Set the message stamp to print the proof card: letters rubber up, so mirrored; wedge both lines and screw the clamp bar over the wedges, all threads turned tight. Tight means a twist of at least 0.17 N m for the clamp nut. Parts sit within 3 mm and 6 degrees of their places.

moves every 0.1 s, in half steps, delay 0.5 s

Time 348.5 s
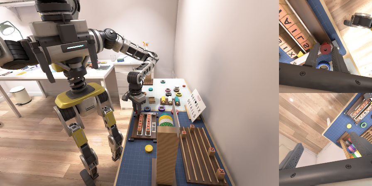C531 R452531335500600500570500572110e386489309 L488619399500600500435500576029e514561466

L500500500500560500500
L500500500500584500500
L500500500500596500500
L500500500500600500500
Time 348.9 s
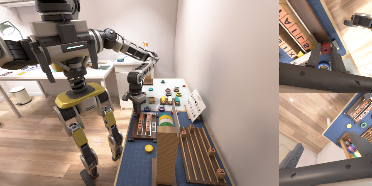C531 R452531335500600500570500572110e386489309 L489619399500600500438500579024e515560466

L500500500502602499500e511482491
L500500500502600499500
L500500500500600500500
L500500500500602500500e509480492
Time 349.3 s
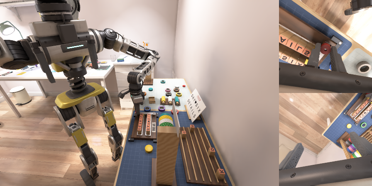C531 R452531335500600500570500572110e386489309 L489619399500600500492500600024e517557465

L500500500500602500500
L500500500502600499500
L500500500502600499500
L500500500500600500500
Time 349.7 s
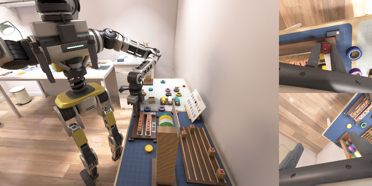C531 R452531335500600500570500572110e386489309 L489619399500600500564500577024e519553464

L500500500500602500500e509480490
L500500500500602500500
L500500500500600500500
L500500500500600500500
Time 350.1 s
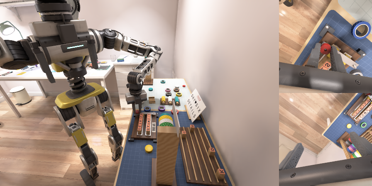C531 R452531335500600500570500572110e386489309 L489619399500600500599500510024e520550462

L500500500500602500500
L500500500500602500500e507480490
L500500500500600500500
L500500500500600500500
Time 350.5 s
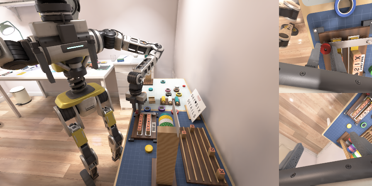C531 R452531335500600500570500572110e386489309 L489619399500600500578500438024e522546460

L500500500500600500500
L500500500500602500500
L500500500500602500500e506478489
L500500500500600500500
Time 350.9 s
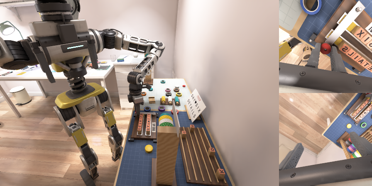C531 R452531335500600500570500572110e386489309 L489620399500600500513500401024e523542458

L500500500500600500500
L500500500500602500500
L500500500500602500500
L500500500500600500500e503478488
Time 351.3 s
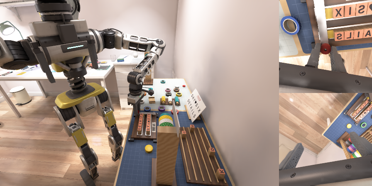C531 R452531335500600500570500572110e386489309 L489620399500600500440500420024e524538456

L500500500500590500500
L500500500500572500500
L500500500500546500500
L500500500500520500500
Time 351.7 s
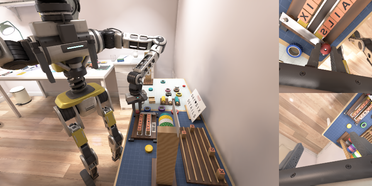C531 R452531335500600500570500572110e386489309 L489620399500600500401500485024e525535454

hold
hold
L500500500500500500510
L500500500500500500506
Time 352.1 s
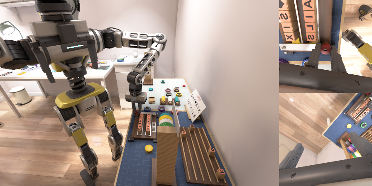C531 R452531335500600500570500572110e386488309 L489620399500600500407500536023e525532452

hold
hold
L500500500500496500500
L500500500500476500500
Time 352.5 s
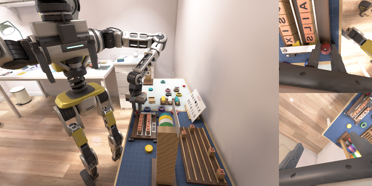C531 R452531335500600500570500572110e386488309 L489620399500600500408500540023e525532452

L500500500500452500500
L500500500500428500500
L500500500500408500500
L500500500500400500500
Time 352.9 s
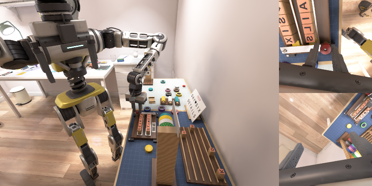C531 R452531335500600500570500572110e386488309 L488620399500600500408500539029e525532452

L500500500500400500500
L500500500500400500500e498514510
L500500500500400500500
L500500500499400498500
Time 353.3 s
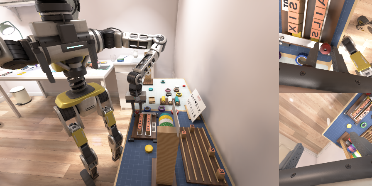C531 R452531335500600500570500572110e386488309 L488620399500600500401500488029e525535454

L500500500500400500500
L500500500500398500500e497512508
L500502500500398500500
L500500500500400500500
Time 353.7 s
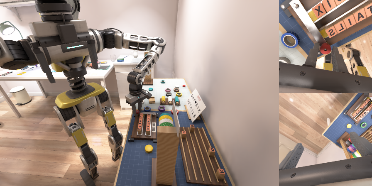C531 R452531335500600500570500572110e386489309 L489620399500600500430500429029e524538456

L500500500500400500500
L500500500500400500500
L500500500500400500500
L500500500500400500500e496512506
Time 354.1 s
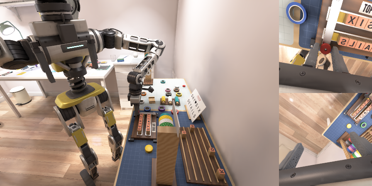C531 R452531335500600500570500572110e386488309 L488620399500600500509500400029e523542458

L500500500500398500500
L500500500500398500500
L500500500500400500500
L500500500500400500500
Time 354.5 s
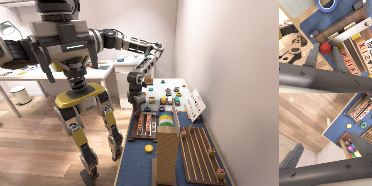C531 R452531335500600500570500572110e386488309 L488620399500600500576500435029e522546460

L500500500500400500500e495512504
L500502500500400500500
L500500500500400500500
L500500500500398500500
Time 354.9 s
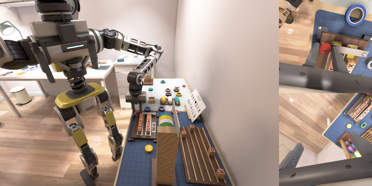C531 R452531335500600500570500572110e386489309 L489619399500600500600500506029e520550462

L500500500500402500500
L500500500500420500500e495508504
L500500500499440498500
L500500500499466498500
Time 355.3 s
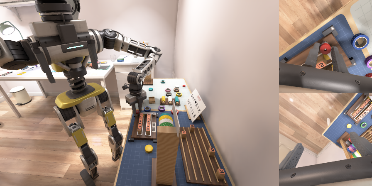C531 R452531335500600500570500572110e386489309 L489620399500600500567500574029e519553463

hold
hold
L500500500500500500470
hold
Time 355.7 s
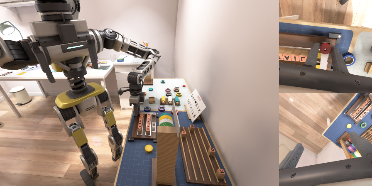C531 R452531335500600500570500572110e386489309 L489620399500600500512500599029e517556464

hold
hold
L500500500500504500500
L500500500500524500500
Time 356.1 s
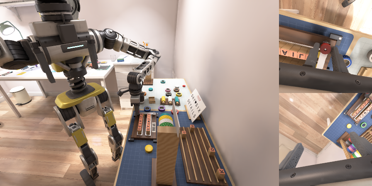C531 R452531335500600500570500572110e386489309 L489620399501600500507500600028e517556465

L500500500501548502500
L500500500501572502500
L500500500500588500500
L500500500500596500500
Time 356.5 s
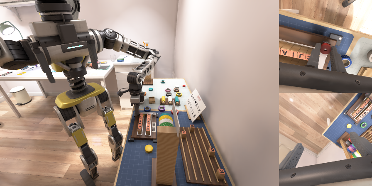C531 R452531335500600500570500572110e386489309 L489620399501600500507500600023e517556465

L500500500500598500500e509480492
L500500500500598500500
L500500500500598500500
L500500500500600500500
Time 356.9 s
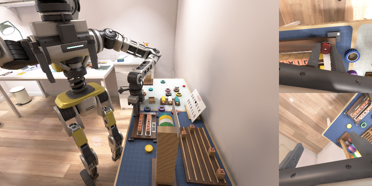C531 R452531335500600500570500572110e386489309 L489620399500600500548500588023e518555464

L500500500500600500500
L500500500500598500500e509480490
L500500500500598500500
L500500500500598500500
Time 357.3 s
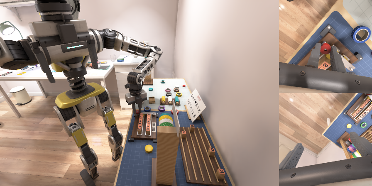C531 R452531335500600500570500572110e386489309 L489620399500600500597500523023e520550462

L500500500500598500500
L500500500500598500500
L500500500499598498500e506480489
L500500500499598498500
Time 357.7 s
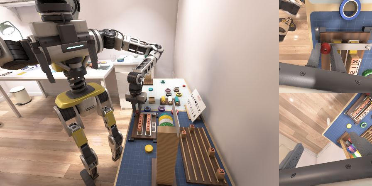C531 R452531335500600500570500572110e386489309 L489620399500600500591500458023e521547461

L500500500500598500500
L500500500500598500500
L500500500500596500500
L500500500500580500500
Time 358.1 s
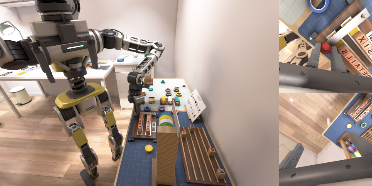C531 R452531335500600500570500572110e386489309 L489620399500600500529500404023e523543459

L500500500500560500500
L500500500500532500500
L500500500500510500500
hold
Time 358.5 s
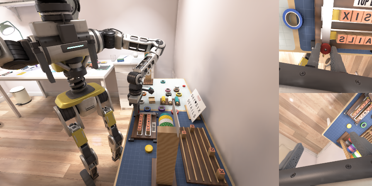C531 R452531335500600500570500572110e386489309 L489620399500600500456500410023e524540457

hold
L500500500500520500500
L500500500500538500500e503486492
L500500500500544500500
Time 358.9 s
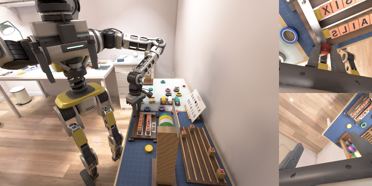C531 R452531335500600500570500572110e386489309 L489620399500600500433500426023e524539456

L500500500500542500500
L500500500500532500500
L500500500500522500500
L500500500500516500500
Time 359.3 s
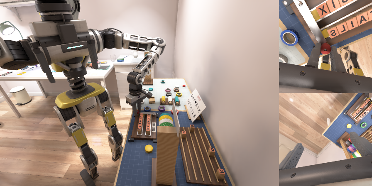C531 R452531335500600500570500572110e386489309 L489620399500600500426500433023e524538456

L500500500500498500500
L500500500500492500500
hold
hold
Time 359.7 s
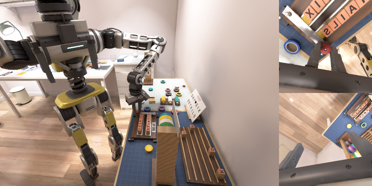C531 R452531335500600500570500572110e386489309 L489620399500600500411500455023e525536455

hold
L500500500500514500500
L500500500500532500500
L500500500500540500500
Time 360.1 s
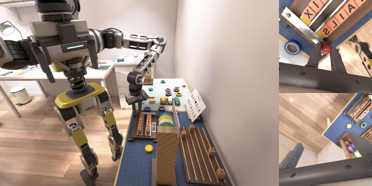C531 R452531335500600500570500572110e386489309 L489620399500600500410500456023e525536455

L500500500500542500500
L500500500500542500500
L500500500500538500500
L500500500500524500500
hold
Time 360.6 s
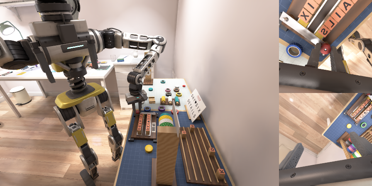C531 R452531335500600500570500572110e386489309 L489620399500600500404500473023e525535454

hold
hold
hold
L498500501
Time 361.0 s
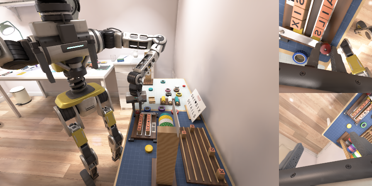C531 R452531335500600500570500572110e386489309 L489620399500600500400500498024e525534454

hold
hold
L498500501500516500500
L498500501500530500500
L497500499500536500500
L497500499500534500500
L497500499500522500500
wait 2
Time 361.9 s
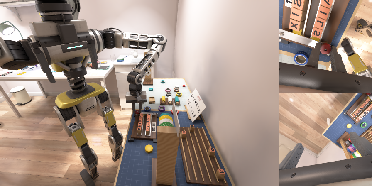C531 R452531335500600500570500572110e386489309 L489620399500600500400500506024e525534453

L498500501501520502500
L498500501501534502500
L497500499500526500500
hold
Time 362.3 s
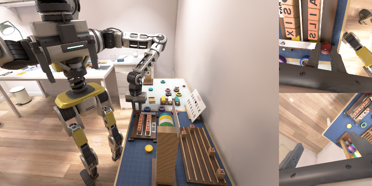C531 R452531335500600500570500572110e386489309 L489620399501600500403501524023e525533453

hold
L497500499501502502510
L498500501501502502505
L500496500
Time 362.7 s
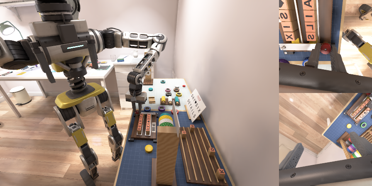C531 R452531335500600500570500572110e386489309 L489620399500600500407500538024e525532452

L502474499
L506454504499494498500
L520464522502470499500e501478537
L537488538504448500500e499484553
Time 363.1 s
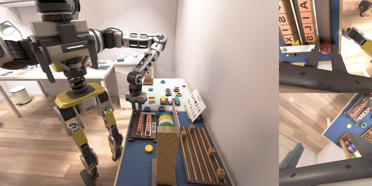C531 R452531335500600500570500572110e386489309 L488620399500600501408500540034e525532452

L544500546504438500500
L544500546504436498500
L544500546506436499500
L544502546507436501500
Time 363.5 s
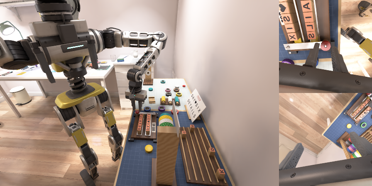C531 R452531335500600500570500572110e386489309 L489613400500600500407500536029e525528456

L544502546505436502500
L544500546504436500500
L544500544505436502500
L544500544503436503503
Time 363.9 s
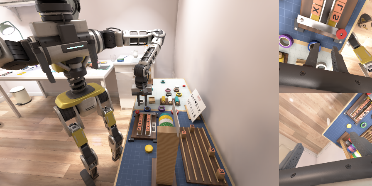C531 R452531335500600500570500572110e386489309 L499613410500600504401500489029e524527470

L542500545503436503500
L542500545503436503500
L544500544502438504500
L544500544502438505500
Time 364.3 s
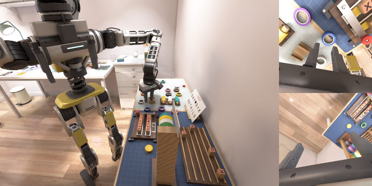C531 R452531335500600500570500572110e386489309 L509613420495600507418500443029e520527483

L544500544502436505500
L545500542502436504500
L545500542500436504500
L545500542500436504500
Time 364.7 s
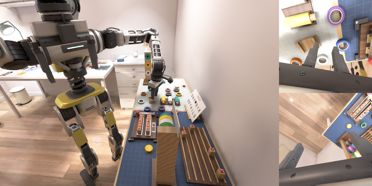C531 R452531335500600500570500572110e386489309 L518613430490599505455500411032e514527493

L545500542500438504500
L545500542498438505500
L545500542497436503500
L546500541497436503500
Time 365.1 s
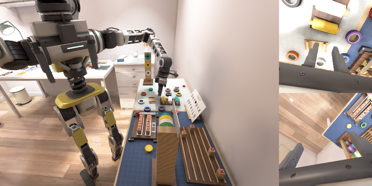C531 R452531335500600500570500572110e386489309 L528613440484599500503500400032e510527500

L546500541497436503500
L547500543497436503500
L547500543496438502500
L547500543496438502503
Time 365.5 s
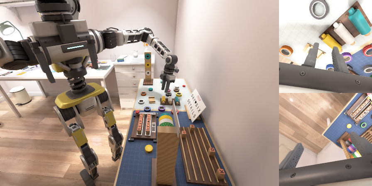C531 R452531335500600500570500572110e386489309 L538613449483598490550500414032e506526504

L547498543496436502500
L549498542496436500500
L549500542496436500500
L550500544496436500500
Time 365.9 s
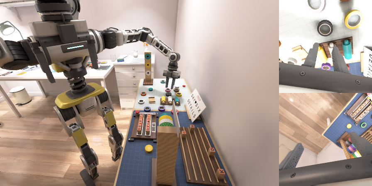C531 R452531335500600500570500572110e386489309 L549613458488597480586500448032e503526507

L550500544495436498500
L551500545495436498500
L549500546495438498500
L551500545497438497500
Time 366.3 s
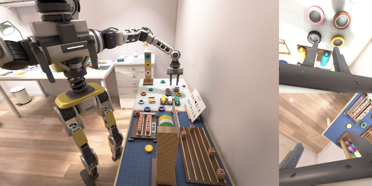C531 R452531335500600500570500572110e386489309 L558613467497597474599500489035e502525508

L551500547497436497500
L549502546497436497500
L543512542498442496500
L538522536498452496500
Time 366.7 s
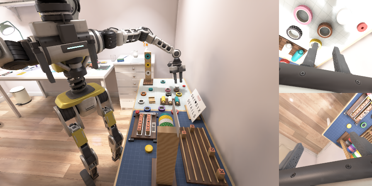C531 R452531335500600500570500572110e386489309 L569613477511595472592500538035e502525508

L523532523498472496500
L509536511501488497500
L502522504
L500506500500500500500
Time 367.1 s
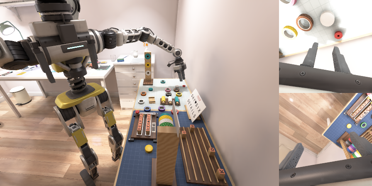C531 R452531335500600500570500572110e386489309 L582613488527594480559501581035e505526506

hold
hold
L497524499
L497544497
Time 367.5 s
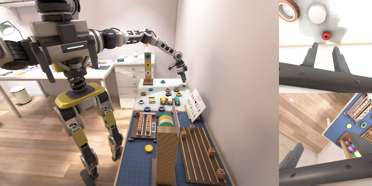C531 R452531335500600500570500572110e386489309 L586620493532594485543500590035e508529502

L498546496
L500534500
L498518501
L498506501
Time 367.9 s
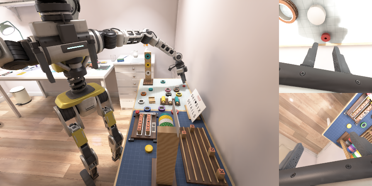C531 R452531335500600500570500572110e386489309 L586620493532593485543500590035e508529502

hold
L500500500500500500465
hold
hold
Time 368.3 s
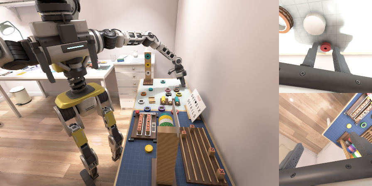C531 R452531335500600500570500572110e386489309 L585629492532594485543500590035e511533497

hold
hold
hold
L500470500
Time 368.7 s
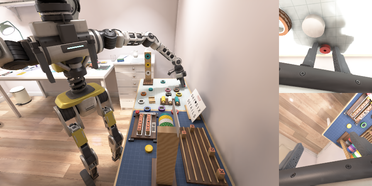C531 R452531335500600500570500572110e386489309 L585630492532593484543500590030e511533497

L498440496501502502500
L488424483501506502500
L473424464500510500500
L454452441500516500500
L441484421500524500500
L434498411500528500500
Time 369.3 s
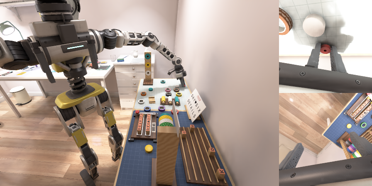C531 R453531335500600500570500572110e386489309 L585627492532593485543500590023e510532498

L433500407498526501500
L432502410498526501500
L432502410500526500500
L432500410500526500500
